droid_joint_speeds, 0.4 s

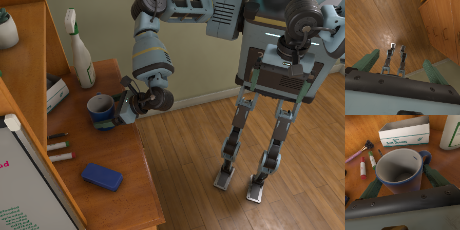R joints -45 140 39 94 52 -94 -52, 568 -495 51, 26 -88 -40, -96 -29 1, 101. L joints 138 10 -90 84 118 -98 76, 432 -3 211, 0 0 -100, 0 -100 0, 110. Torso joints 467. Camera 1039 -32 706, -62 -28 -73, -41 91 -1

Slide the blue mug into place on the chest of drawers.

[0.01, 0.01, 0.01, 0.03, 0.02, -0.03, 0.01, 0.08, 0.00, 0.00, 0.00, 0.00, 0.00, 0.00, 0.00, 0.00, 0.000]
